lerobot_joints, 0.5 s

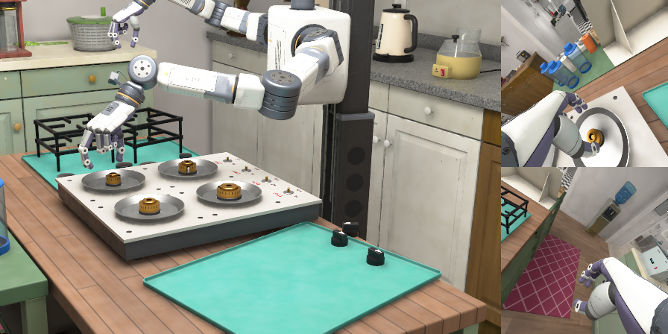R joints 96 77 -72 107 80 -80 29, 531 -399 268, 0 -1 -100, 100 1 0, 31, tips 15 24 124, 24 69 126, 6 69 125, -10 40 66, -21 39 60. L joints 72 53 -61 74 50 -72 45, 691 445 121, 1 1 -100, -90 -44 -1, 67, tips 15 -6 124, 24 -88 126, 7 -88 125, -10 -41 65, -21 -39 60. Torso joints 643. Base. Camera 835 2141 628, -27 -92 -30, -96 28 1
{"right_j1.pos": 96.0, "right_j2.pos": 76.7, "right_j3.pos": -72.2, "right_j4.pos": 106.6, "right_j5.pos": 79.7, "right_j6.pos": -80.3, "right_j7.pos": 29.1, "right_grip.pos": 32, "right_thumb_x.pos": 15.0, "right_thumb_y.pos": 23.6, "right_thumb_z.pos": 124.4, "right_index_x.pos": 23.8, "right_index_y.pos": 69.4, "right_index_z.pos": 125.7, "right_middle_x.pos": 6.2, "right_middle_y.pos": 69.4, "right_middle_z.pos": 125.2, "right_ring_x.pos": -9.7, "right_ring_y.pos": 39.9, "right_ring_z.pos": 65.9, "right_little_x.pos": -21.0, "right_little_y.pos": 39.1, "right_little_z.pos": 59.6, "left_j1.pos": 71.8, "left_j2.pos": 53.0, "left_j3.pos": -61.4, "left_j4.pos": 74.0, "left_j5.pos": 49.6, "left_j6.pos": -72.3, "left_j7.pos": 44.8, "left_grip.pos": 70, "left_thumb_x.pos": 15.4, "left_thumb_y.pos": -5.8, "left_thumb_z.pos": 124.5, "left_index_x.pos": 23.9, "left_index_y.pos": -88.0, "left_index_z.pos": 125.6, "left_middle_x.pos": 6.6, "left_middle_y.pos": -87.8, "left_middle_z.pos": 125.5, "left_ring_x.pos": -9.7, "left_ring_y.pos": -40.5, "left_ring_z.pos": 65.4, "left_little_x.pos": -21.4, "left_little_y.pos": -38.7, "left_little_z.pos": 59.6, "t1.pos": 642.9, "forward.pos": 0.0, "left.pos": 0.0, "turn_left.pos": 0.0}

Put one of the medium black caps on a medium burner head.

{"right_j1.pos": 96.1, "right_j2.pos": 76.6, "right_j3.pos": -72.1, "right_j4.pos": 106.5, "right_j5.pos": 79.8, "right_j6.pos": -80.5, "right_j7.pos": 29.1, "right_grip.pos": 32, "right_thumb_x.pos": 15.2, "right_thumb_y.pos": 23.5, "right_thumb_z.pos": 124.6, "right_index_x.pos": 23.8, "right_index_y.pos": 69.6, "right_index_z.pos": 125.7, "right_middle_x.pos": 6.5, "right_middle_y.pos": 69.3, "right_middle_z.pos": 125.4, "right_ring_x.pos": -9.8, "right_ring_y.pos": 39.9, "right_ring_z.pos": 65.4, "right_little_x.pos": -20.7, "right_little_y.pos": 39.2, "right_little_z.pos": 59.7, "left_j1.pos": 73.5, "left_j2.pos": 41.8, "left_j3.pos": -61.2, "left_j4.pos": 67.6, "left_j5.pos": 59.8, "left_j6.pos": -65.7, "left_j7.pos": 19.6, "left_grip.pos": 70, "left_thumb_x.pos": 15.5, "left_thumb_y.pos": -5.9, "left_thumb_z.pos": 124.5, "left_index_x.pos": 23.9, "left_index_y.pos": -88.4, "left_index_z.pos": 125.5, "left_middle_x.pos": 6.5, "left_middle_y.pos": -88.0, "left_middle_z.pos": 125.5, "left_ring_x.pos": -9.8, "left_ring_y.pos": -40.4, "left_ring_z.pos": 65.5, "left_little_x.pos": -21.2, "left_little_y.pos": -38.7, "left_little_z.pos": 59.6, "t1.pos": 641.3, "forward.pos": -0.1, "left.pos": 0.2, "turn_left.pos": 0.0}
